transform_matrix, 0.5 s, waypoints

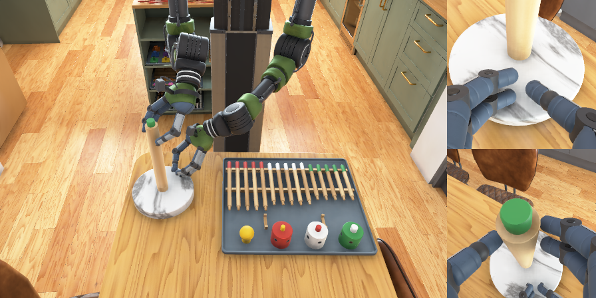R 590 -224 1186, 44 -59 -67, -79 -61 2, 36, tips 0 -27 145, 12 26 146, -12 26 147. L 538 -187 1000, 63 -54 -56, -66 -75 -1, 8, tips 0 13 145, 12 -12 147, -12 -12 146. Base. Camera 1237 -34 1762, -72 -2 -69, -3 100 0
right matrix: 0.421 -0.793 0.441 0.590 -0.527 -0.609 -0.593 -0.224 0.738 0.017 -0.674 1.186; gripper: 0.036; thumb: 0.000 -0.027 0.145; index: 0.012 0.026 0.146; middle: -0.012 0.026 0.147
left matrix: 0.413 -0.660 0.628 0.538 -0.374 -0.752 -0.544 -0.187 0.831 -0.010 -0.557 1.000; gripper: 0.008; thumb: 0.000 0.013 0.145; index: 0.012 -0.012 0.147; middle: -0.012 -0.012 0.146
base: 0.000 0.000 0.000

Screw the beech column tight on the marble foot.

right matrix: 0.670 0.095 0.736 0.590 0.066 -0.996 0.068 -0.228 0.739 0.002 -0.674 1.187; gripper: 0.037
left matrix: 0.433 -0.659 0.614 0.537 -0.381 -0.752 -0.538 -0.185 0.817 -0.001 -0.577 0.985; gripper: 0.017; thumb: 0.000 0.014 0.146; middle: -0.012 -0.030 0.153
